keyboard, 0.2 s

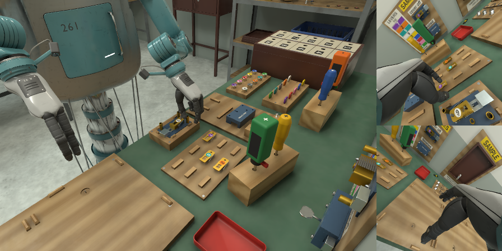R -275 312 372, 0 100 0, 67 0 -75, 96, tips 15 -12 123, 21 106 124, 4 106 125. L -8 427 591, 1 100 -5, -79 4 62, 17, tips 15 -24 124, 15 -69 126, 6 -44 74. Base. Camera 1317, -2 61 79, 100 3 0

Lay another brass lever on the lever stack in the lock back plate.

L> d24 f1 s36 e2
